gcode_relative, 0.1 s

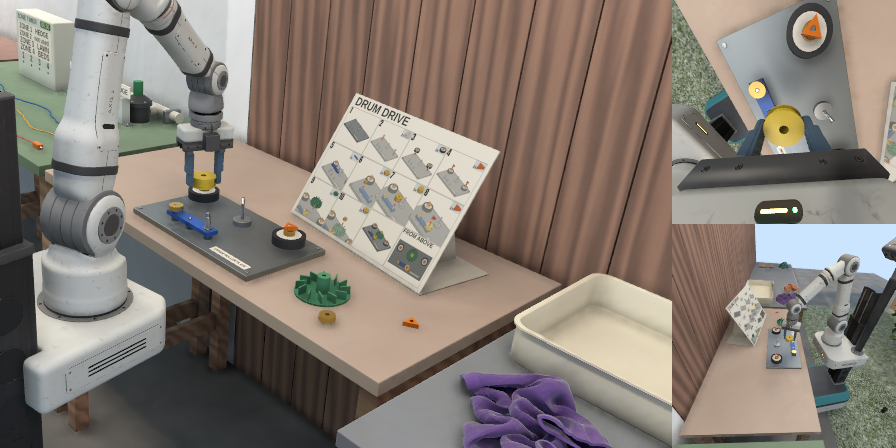R 435 73 108, 1 0 -100, 91 -42 1, 52. Camera -731 -1004 706, 78 49 -39, 56 -82 11

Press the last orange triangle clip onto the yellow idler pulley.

G91 G1 X-11.7 Y-16.8 Z-3.1 A0.0 B0.0 C0.0 S42.4
